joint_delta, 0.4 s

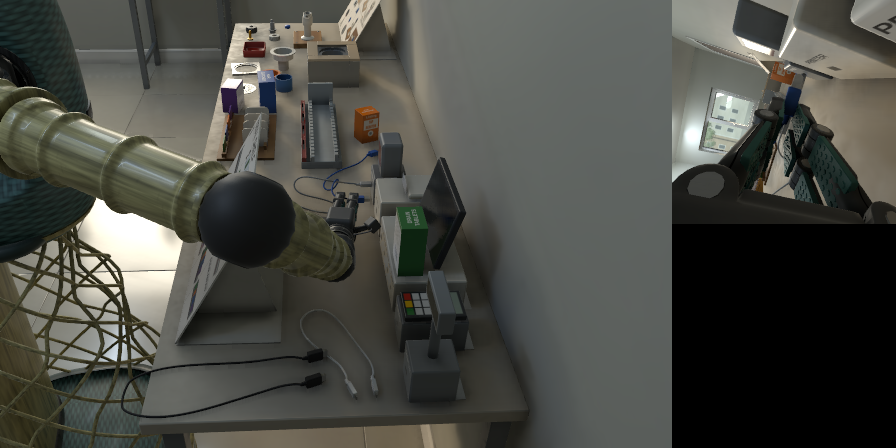R joints 93 47 44 107 69 -38 -86, 706 -70 72, 35 93 -7, 0 -8 -100, 12. Torso joints 730. Base. Camera 393 -1217 853, 20 79 -58, 97 -24 1

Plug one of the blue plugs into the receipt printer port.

R471484501464492480502495 B500500500
